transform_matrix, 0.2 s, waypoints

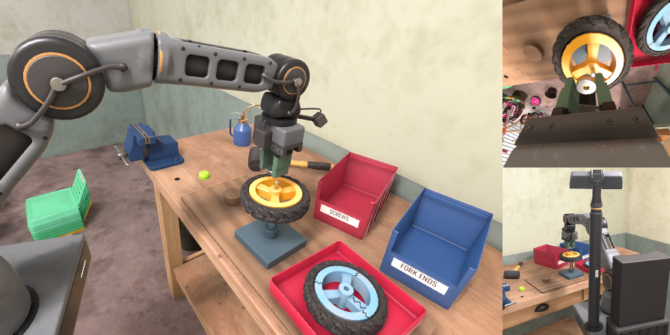R 603 92 222, 0 1 -100, 32 -95 -1, 30. Camera 390 -392 519, 27 82 -50, 96 -29 5
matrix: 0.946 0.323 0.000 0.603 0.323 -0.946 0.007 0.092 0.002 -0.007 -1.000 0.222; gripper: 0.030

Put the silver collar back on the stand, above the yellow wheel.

matrix: 0.947 0.322 0.002 0.608 0.322 -0.947 0.004 0.082 0.004 -0.003 -1.000 0.212; gripper: 0.000
